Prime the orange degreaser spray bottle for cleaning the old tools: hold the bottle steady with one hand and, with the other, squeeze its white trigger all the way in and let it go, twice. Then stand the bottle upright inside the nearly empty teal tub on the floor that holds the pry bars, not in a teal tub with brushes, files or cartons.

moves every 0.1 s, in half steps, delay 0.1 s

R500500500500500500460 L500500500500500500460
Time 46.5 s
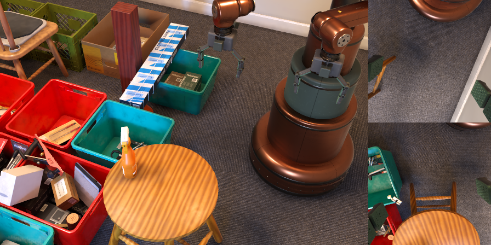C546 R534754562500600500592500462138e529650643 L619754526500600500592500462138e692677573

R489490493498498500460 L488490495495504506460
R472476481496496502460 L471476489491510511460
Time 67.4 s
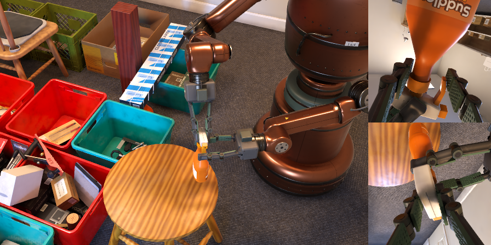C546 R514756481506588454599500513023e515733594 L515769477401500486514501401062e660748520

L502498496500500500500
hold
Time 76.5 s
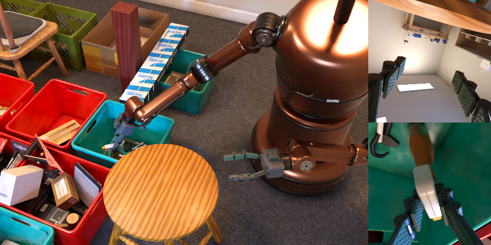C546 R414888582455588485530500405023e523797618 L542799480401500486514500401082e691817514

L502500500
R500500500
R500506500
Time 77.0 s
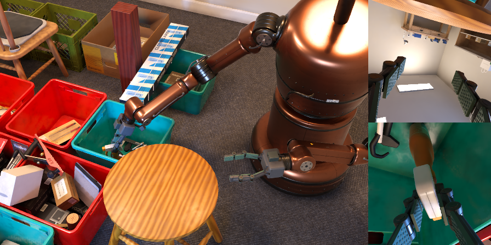C546 R414889582455588485530500405023e523797617 L542799480401500486514500401082e691817514

R502510500
R502494500
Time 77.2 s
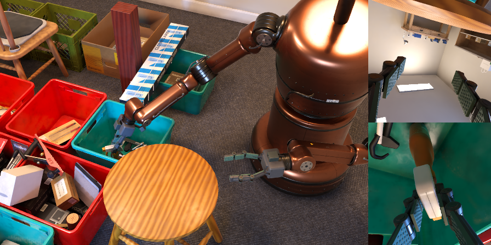C546 R414890582455588485530500405023e523798616 L542799480401500486514500401082e691817514

hold
hold
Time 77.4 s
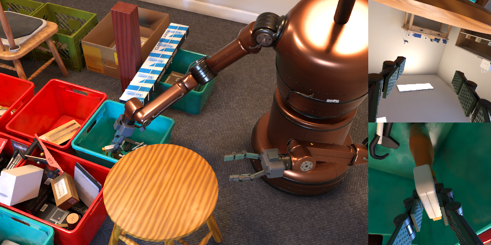C546 R414890582455588486530500405023e522797616 L542799480401500486514500401082e691817514

hold
hold
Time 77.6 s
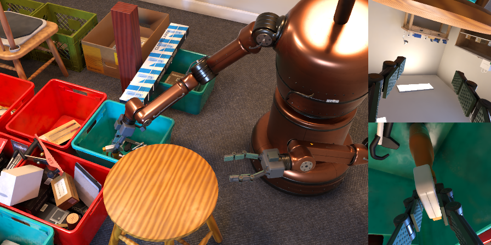C546 R414890583455588485530500405023e523798617 L542799480401500486514500401082e691817514

hold
R498498500500500500522
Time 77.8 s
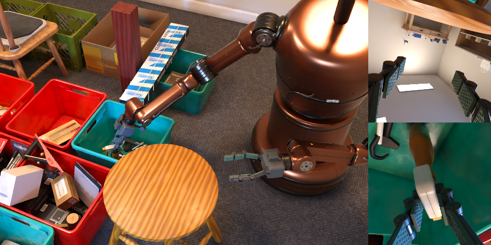C546 R414890582455588485530500405023e523798616 L542799480401500486514500401082e691817514

hold
hold
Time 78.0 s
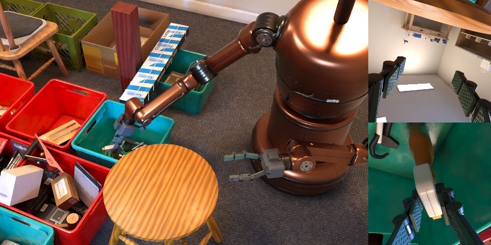C546 R414889582455588485530500405029e523797616 L543799480401500486514500401082e691817514

hold
hold
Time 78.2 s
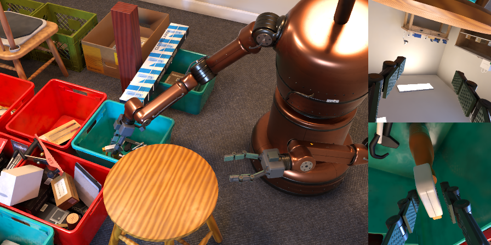C546 R414890582455588485530500405044e522797616 L542799480401500486514500401082e691817514

hold
R502498500500500500524
R510480503
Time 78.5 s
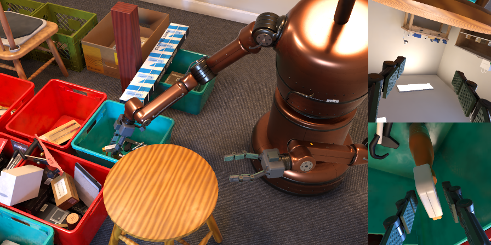C546 R414890582455588485530500405045e522797616 L542799480401500486514500401082e691817514

R519458506
R527428511
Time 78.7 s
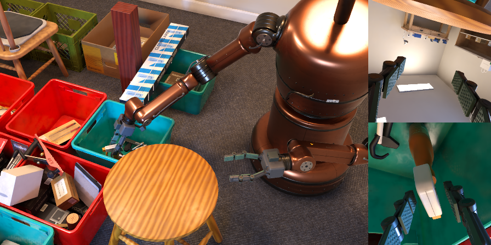C546 R415889582455588485530500405054e523797617 L542799480401500486514500401082e691817514

R529406511
R523392509
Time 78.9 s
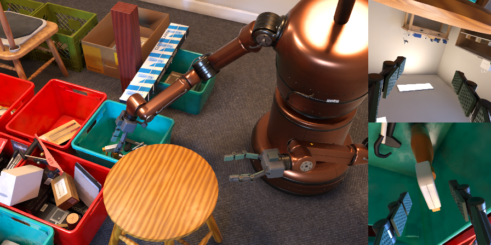C546 R417882583455588486530500405070e525797622 L542799480401500486514500401082e691817514

R516386504
R506394501
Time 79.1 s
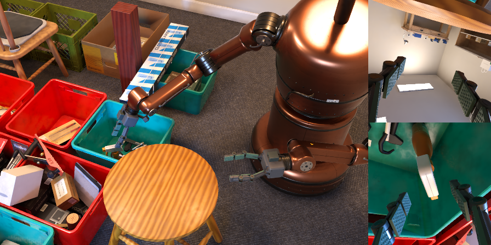C546 R419873584455588486530500405069e528796629 L542799480401500486514500401082e691817514

R502406500
R500436500
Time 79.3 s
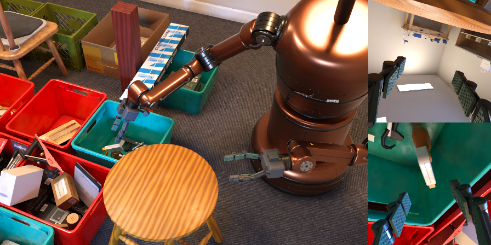C546 R420864584455588486530500405069e528793634 L543799480401500486514500401082e691817514

R500466500
hold
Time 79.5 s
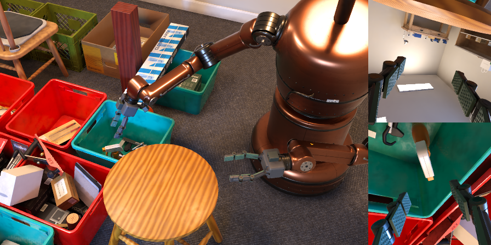C546 R420858584455588485530500405069e527791636 L543799480401500486514500401082e691817514

hold
hold
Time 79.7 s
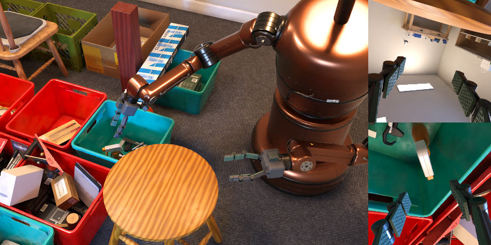C546 R420858584455588485530500405069e527791637 L542799480401500486514500401082e691817514

hold
hold
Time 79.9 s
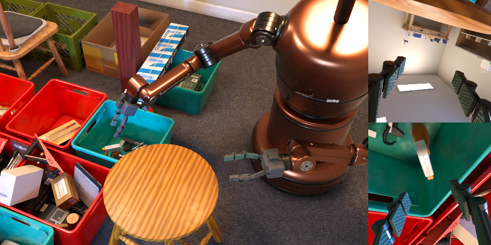C546 R420858584455588485530500405069e527791637 L542799480401500486514500401082e691817514

R500500502
hold
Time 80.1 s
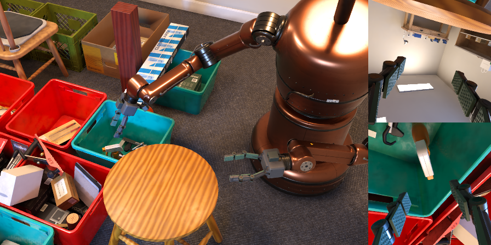C546 R420858584455588485530500405069e527791637 L542799480401500486514500401082e691817514

hold
hold
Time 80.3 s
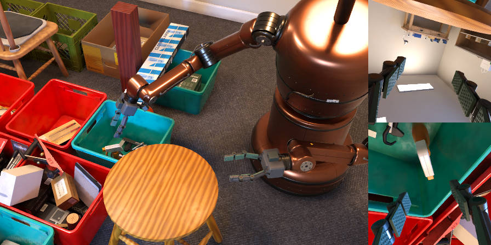C546 R419858584455588485530500405069e527791637 L542799480401500486514500401082e691817514

done
